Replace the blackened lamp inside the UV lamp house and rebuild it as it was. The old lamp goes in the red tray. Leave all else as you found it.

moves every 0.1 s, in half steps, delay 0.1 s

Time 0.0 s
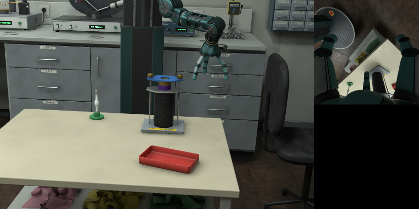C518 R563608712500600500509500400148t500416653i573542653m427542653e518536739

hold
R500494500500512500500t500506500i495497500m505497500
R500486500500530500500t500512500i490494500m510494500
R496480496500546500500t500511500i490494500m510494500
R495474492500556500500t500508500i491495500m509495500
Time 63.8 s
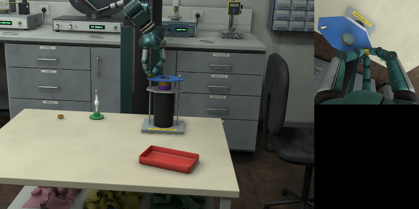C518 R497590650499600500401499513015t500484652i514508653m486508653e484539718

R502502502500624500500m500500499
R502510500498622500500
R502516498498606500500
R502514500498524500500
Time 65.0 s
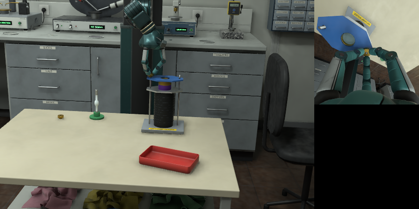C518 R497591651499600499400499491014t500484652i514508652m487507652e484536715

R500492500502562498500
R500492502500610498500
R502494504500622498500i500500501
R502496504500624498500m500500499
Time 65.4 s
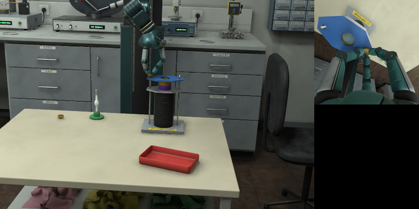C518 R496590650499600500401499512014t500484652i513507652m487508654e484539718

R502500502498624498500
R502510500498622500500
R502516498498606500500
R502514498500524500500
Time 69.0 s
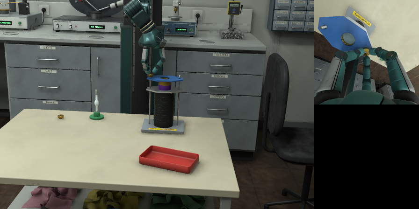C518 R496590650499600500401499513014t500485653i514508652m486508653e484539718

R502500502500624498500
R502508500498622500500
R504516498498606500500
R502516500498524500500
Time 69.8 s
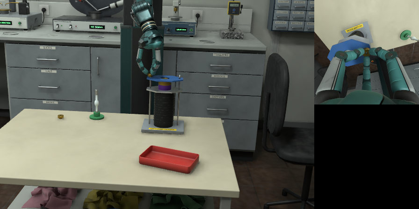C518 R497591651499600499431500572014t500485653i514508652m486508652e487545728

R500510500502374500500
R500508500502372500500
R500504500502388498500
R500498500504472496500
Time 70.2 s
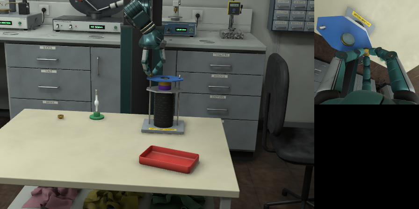C518 R497591650499600498400498491014t500484653i513508652m487508652e484536715

R500490500502562498500
R500490502500610498500
R502494506500622498500
R502498504500624498500
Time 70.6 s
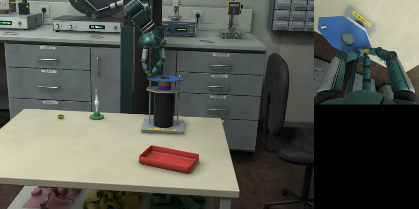C518 R496590650499600500401499512014t500484653i513508652m487508653e484539718

R504500502500624498500
R504510500500624498500
R502516498498606500500
R500514498498524500500
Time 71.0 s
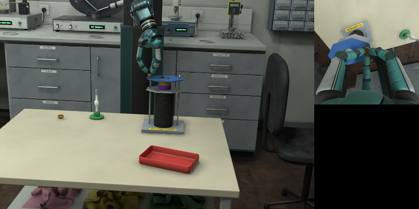C518 R497590651500600501448499585014t500485653i513508652m487508653e488546730

R500512502500434500500
R500512500502386502500
R500512500502374500500
R500512500502374500500
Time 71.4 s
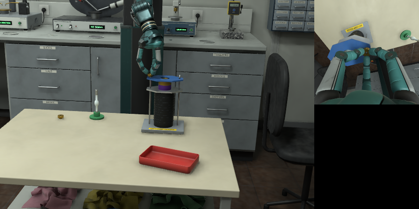C518 R497591651499600499430500572014t500485653i513508652m487508653e487545728

R500510500502374498500
R500508500502372498500
R500506500502388498500
R500498500502472498500
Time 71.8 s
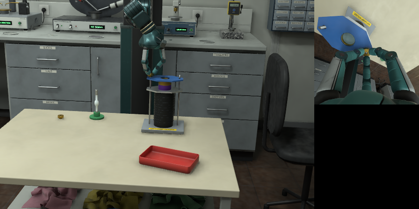C518 R497591651499600499400499491014t500485652i513508652m487508653e484536715

R500490500502562498500i500500501
R500490502500610498500m500500499
R502494504500622498500
R502498504500624498500
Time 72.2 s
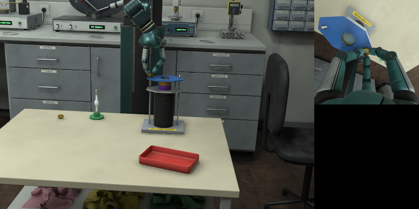C518 R496590650499600500401499512014t500485653i513508653m487508653e484539718

R502500502500624498500
R502510500500622500500m500500501
R502516498498606500500
R502514500498524500500i500500499
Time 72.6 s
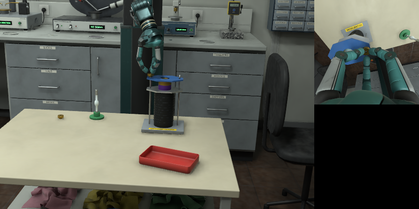C518 R496590651500600501447499585014t500485653i513508653m486508652e488546730

R500512502500434500500
R500512500502386500500
R498512500502376500500
R498512500502374500500
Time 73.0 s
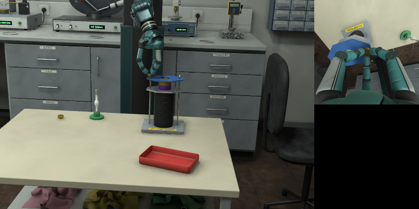C518 R497591651499600499430500572014t500485652i514508653m487508652e487545728

R498512500502374500500
R498510500502372500500
R500506500502382498500i499499500
R500506500502422496500
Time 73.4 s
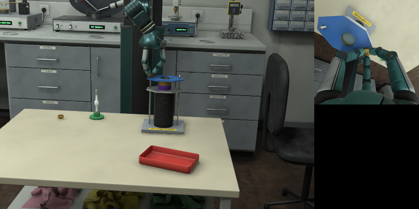C518 R497591651499600499400498491014t500485652i514508652m487508652e484536715

hold
R500506500502492498500
Rt500499500
hold
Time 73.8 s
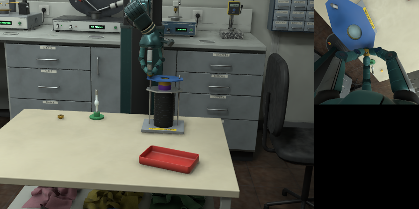C518 R497591651500600499409500458014t500485652i514508653m487508652e485531709

R500506500500506500500i498499499
R500498500500548500500
R500492500500594498500t500500501
R500492502500618498500
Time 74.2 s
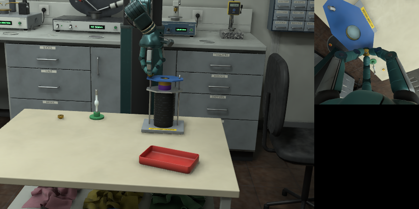C518 R497591650499600499404499471014t500484652i513507652m487508653e484533711

R502494504500622498500i501500500
R502498504500622498500
R502500502500622498500
R502508500500624500500
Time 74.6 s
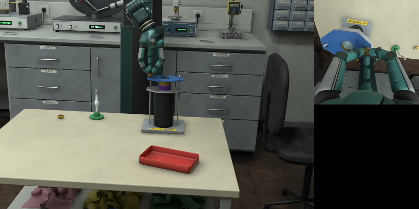C518 R496590651500600500416499554014t500484653i513507652m487508653e486543725

R502516498498608500500
R502516498498524500500
R500512502500434500500
R500512500502386500500t500500499i500500501
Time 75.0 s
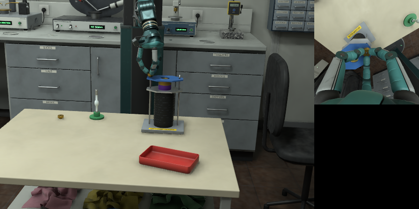C518 R497591651500600499463501593014t500485653i513508652m487508653e489547732

R498512500502374500500
R498512500502372500500
R500512500502372500500
R500510500502374500500
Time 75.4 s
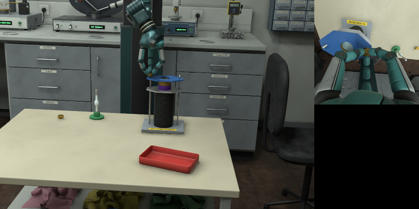C518 R497591651499600499406499535014t500485652i513507652m487508652e485541722

R500506500502390498500t500500501i501501501
R500498500502472496500
R498492500502562496500
R500492502502610498500
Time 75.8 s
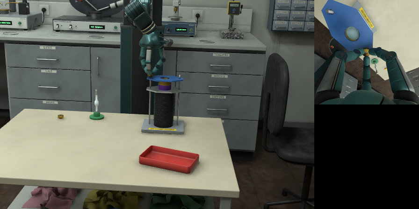C518 R497591650499600499404499474014t500485653i513508653m486508653e484534712

R502494504500622498500
R502496504498624498500
R502500502498622498500
R502510500500622500500
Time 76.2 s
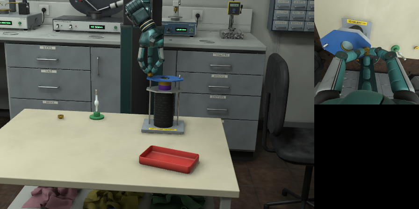C518 R496589651500600500416500555014t500485653i514508653m487508653e486543725

R502516498500606500500
R502514498500524500500
R502514500500434500500
R498514500502388500500i499500499
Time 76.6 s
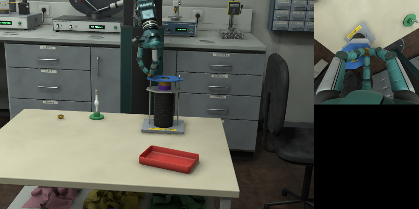C518 R497591651500600500462500593014t500485653i514508653m487508652e489547731

R498512500502376500500
R498512498500372500500
R498512498500372500500
R498510498502374498500
